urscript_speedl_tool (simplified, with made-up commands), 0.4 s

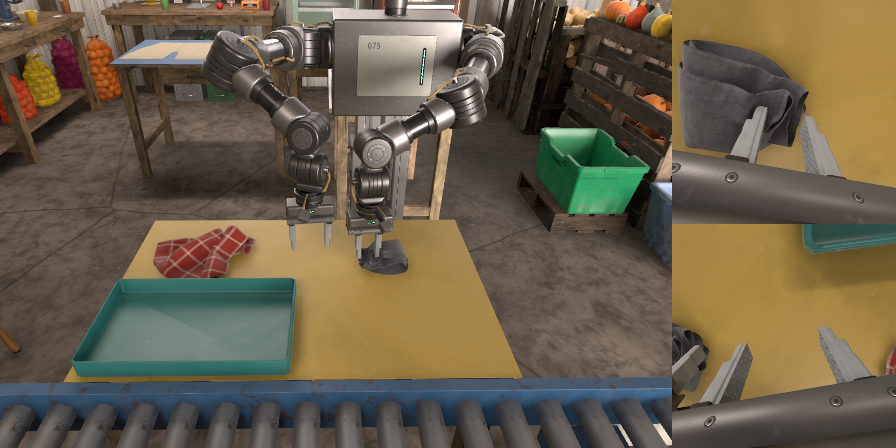R -58 665 930, 0 100 0, -99 0 -14, 71. L 87 714 961, 0 100 0, -99 0 -14, 36. Base. Camera 1572, 0 55 84, 100 -1 0

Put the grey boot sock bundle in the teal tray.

right: speedl(in_tool([0.000, 0.000, 0.000, 0.00, 0.00, 0.00]), a=5)
right: rq_move(91)
left: speedl(in_tool([0.000, 0.012, -0.071, 0.00, 0.00, 0.00]), a=5)
left: rq_move(172)
set_base([0.000, 0.000, 0.000])
